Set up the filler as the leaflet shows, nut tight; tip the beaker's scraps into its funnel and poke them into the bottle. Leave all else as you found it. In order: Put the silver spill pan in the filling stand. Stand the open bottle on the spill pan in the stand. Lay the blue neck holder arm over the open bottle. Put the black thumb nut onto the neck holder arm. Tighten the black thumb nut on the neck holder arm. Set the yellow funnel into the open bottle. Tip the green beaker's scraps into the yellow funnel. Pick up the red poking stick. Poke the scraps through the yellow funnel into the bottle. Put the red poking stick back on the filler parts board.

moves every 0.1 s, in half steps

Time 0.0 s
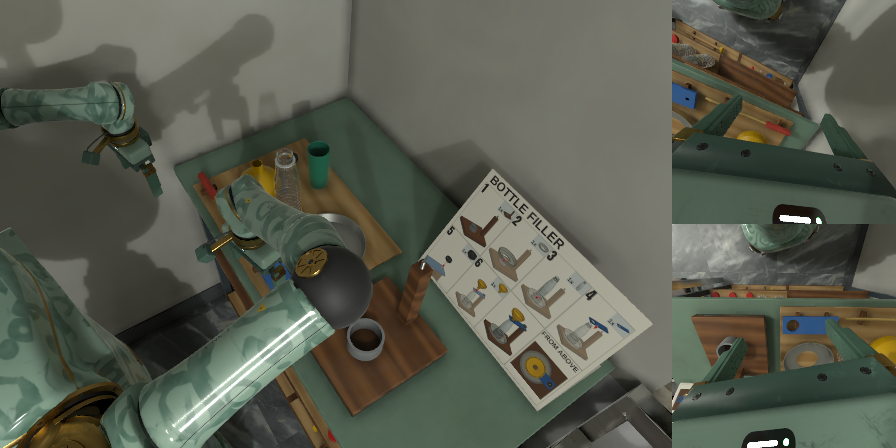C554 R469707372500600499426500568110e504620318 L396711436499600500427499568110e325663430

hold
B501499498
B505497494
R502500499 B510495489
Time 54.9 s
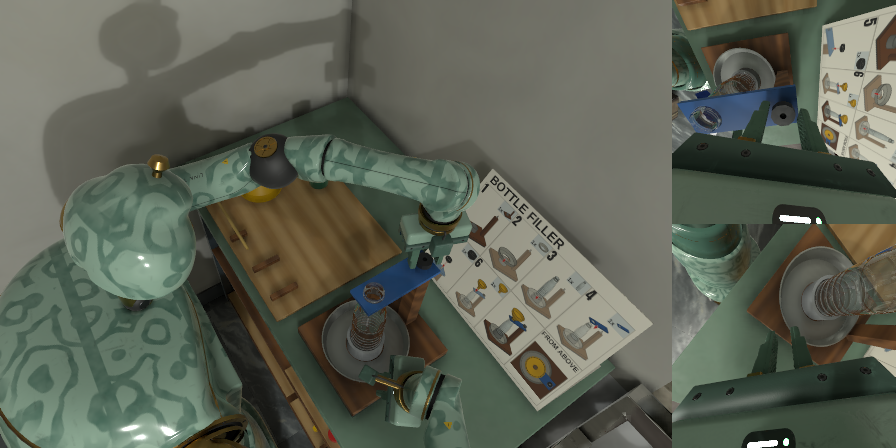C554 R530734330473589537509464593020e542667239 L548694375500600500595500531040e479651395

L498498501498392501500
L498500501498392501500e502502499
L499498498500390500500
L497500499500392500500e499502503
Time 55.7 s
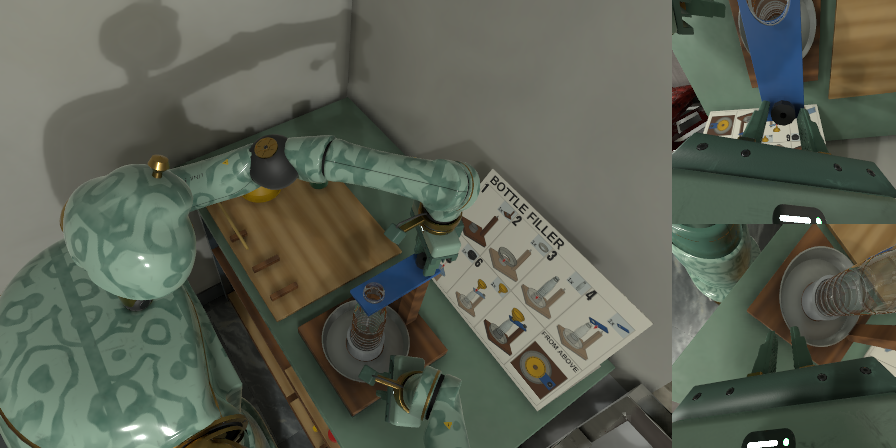C554 R530735330473589537509464593020e542667239 L548695376499600500477500597040e479651395

L499496498500390500500e500502500
Re500498500 L497498499500392500500
L500498500500392500500e498500501
Re500492504 L498496501499392498500
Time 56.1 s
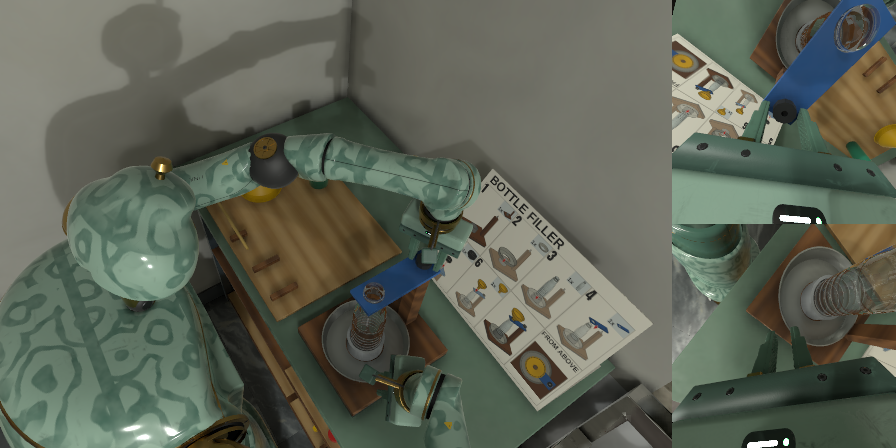C554 R529735329473589537509464593020e542668239 L548694375499600500409500542040e479650394

L498504501500398500500e498498501
L501496502500436500500
L497504499500476500500
L500496500
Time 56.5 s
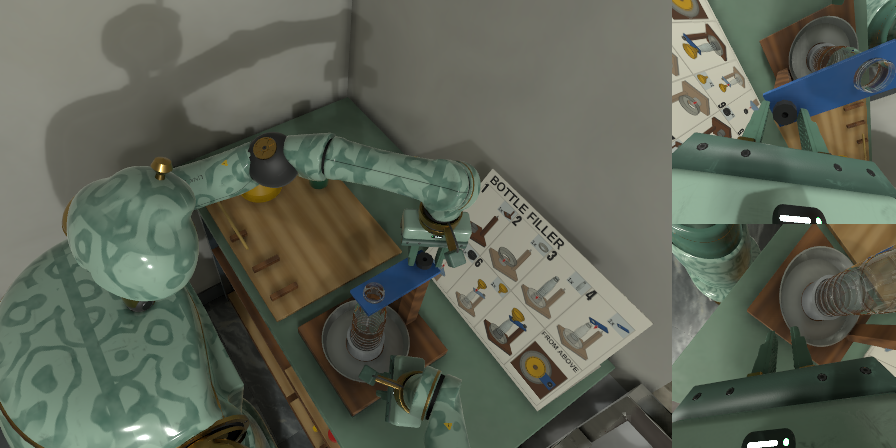C554 R530735330473589537509464593020e542668239 L548694376500600500400500504040e479649394

hold
L497498499500502500460
hold
L500500500
hold
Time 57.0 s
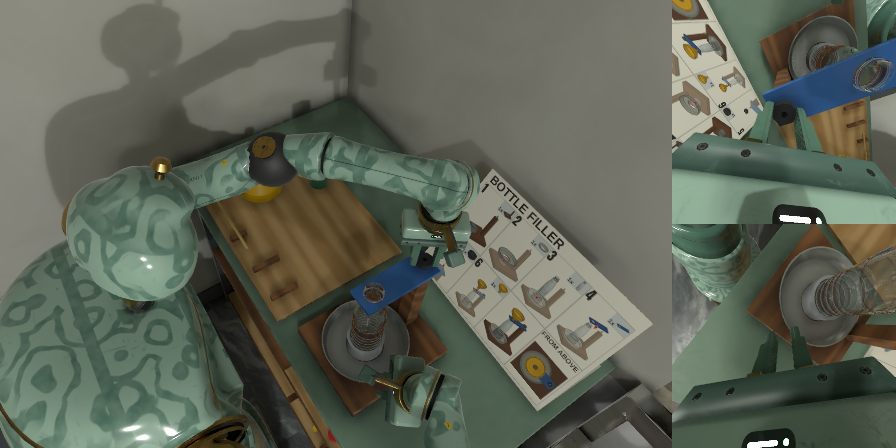C554 R530734330473589537509464593020e542668239 L548694375500600500400500504030e479649395

L500500500500508500500
L500500500500544500500
L500500500500582500500
L499500498500602500500
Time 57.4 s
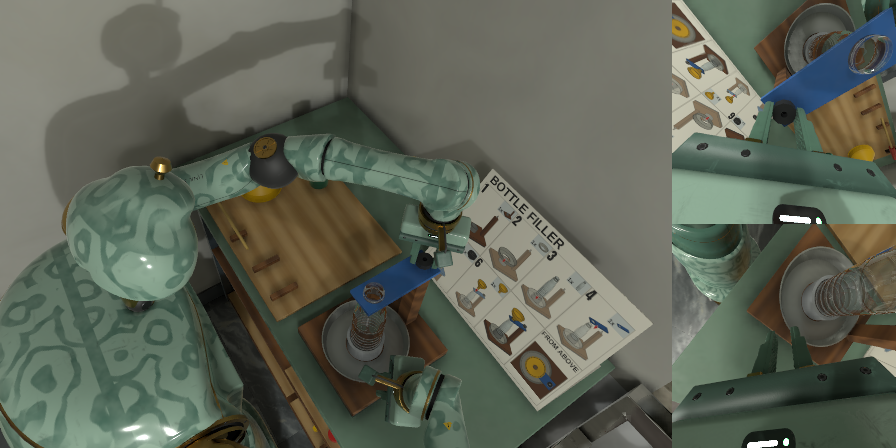C554 R529734330473589537509464593020e542668239 L548694375500600500406500534030e479651395

L499500498500606500500
L497500499500606500500
L497500499500608500500
L497500499500608500500
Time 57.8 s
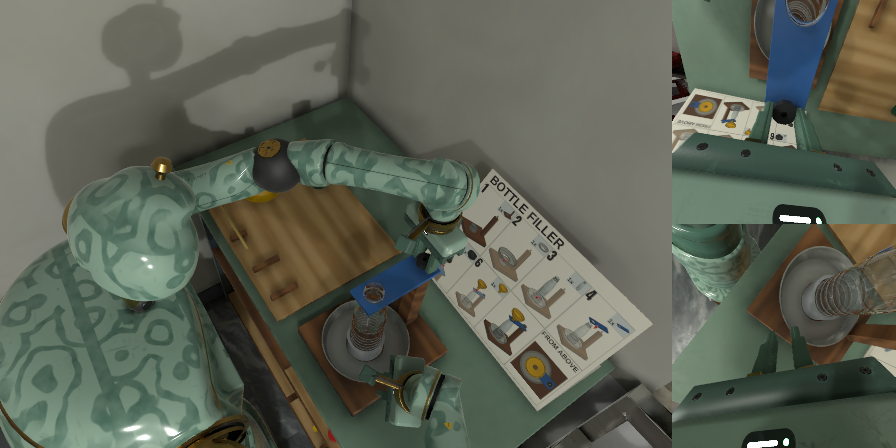C554 R530735330473589537509464593020e542668239 L548694375500600500458500591030e480655396

L497500499500606500500
L497500499501606502500
L496500501500606500500
L496500501500608500500
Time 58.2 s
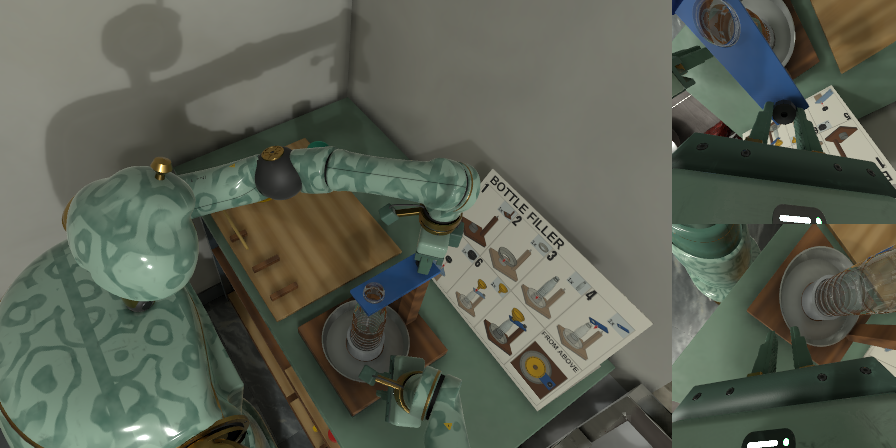C554 R530734330473589537509464593020e542668239 L548694375500600500525500597030e481659395

L496498501500606500500
L496498501502606499500
L496498501502606499500
L496498501500606500500e503504497
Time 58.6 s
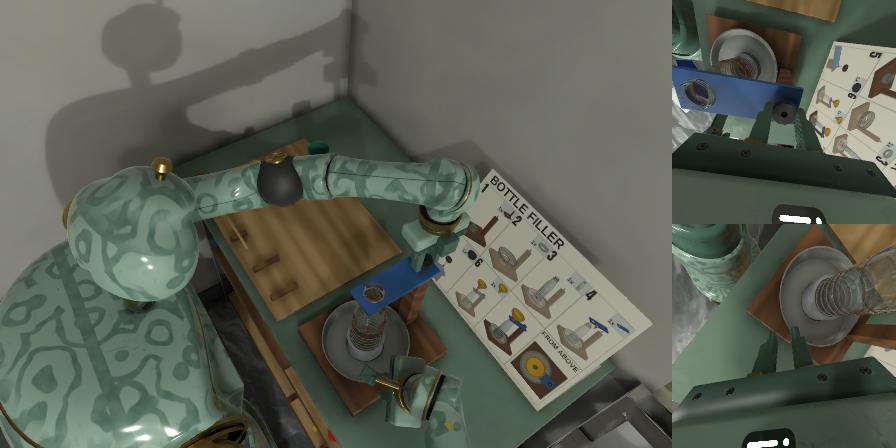C554 R530735329473589537509464593020e542668239 L548694375500600499591500542030e482662394

L499498503502606499500e500494500
L499498503502608499500
L499498503502608499500e500500500
L499498503502606499500e497496503
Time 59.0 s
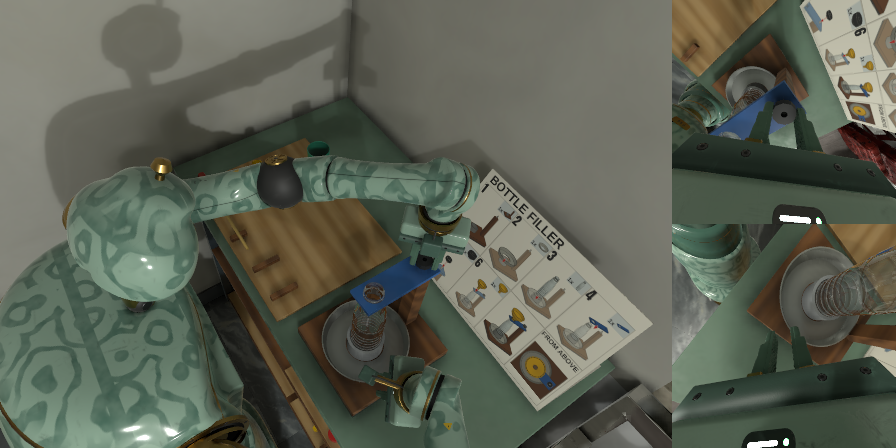C554 R529734330473589537509464593020e542668239 L548694375500600499594500465030e482662394

L499498503502606499500
L501498502500606500500e498500501
L501498502499606498500e501498502
L501498502501606497500e498498505
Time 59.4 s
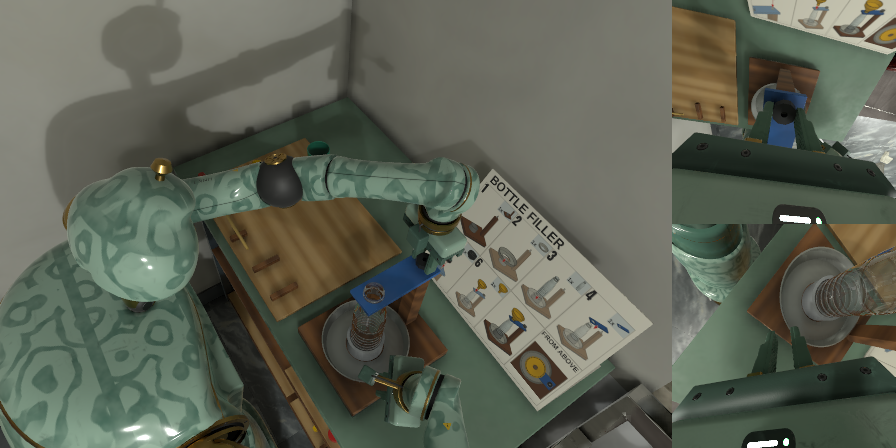C554 R529734330473589537509464593020e542668239 L548695375499600499542500409030e482662394

L501498502501606497500e500498504
L501500502500606500500e500500500
L503500501500608500500e497500499
L502500499499608498500
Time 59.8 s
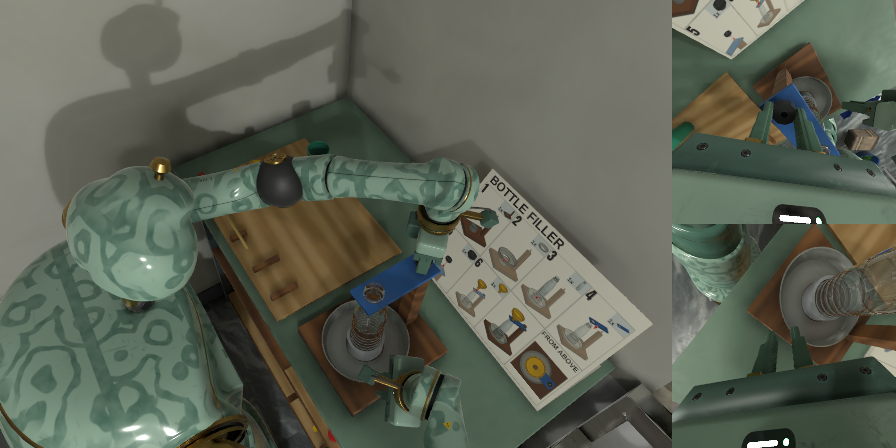C554 R529734330473589537509464593020e542668239 L547695376499600500465500406030e482662394

L502498499499600498500e502504499
L502498499500562500500
L501498497499522498500
L501498497499504498500
